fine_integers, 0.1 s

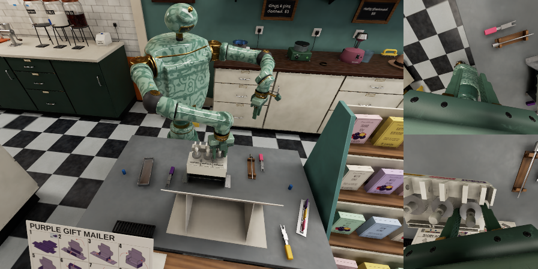R 553 -123 172, 0 0 -100, 44 90 0, 42. L 491 199 238, 0 -1 -100, 25 -97 0, 34. Base. Camera 1006 -582 858, -60 46 -66, 61 80 1
55296,-12338,17228,-7048,-30590,-3,4220,49100,19918,23758,31107,4007,-72,3397,0,0,0

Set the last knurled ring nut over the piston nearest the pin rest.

55317,-12357,17095,-13205,-28465,-13,3314,49141,19888,23737,31113,4002,-73,3397,16,-14,0
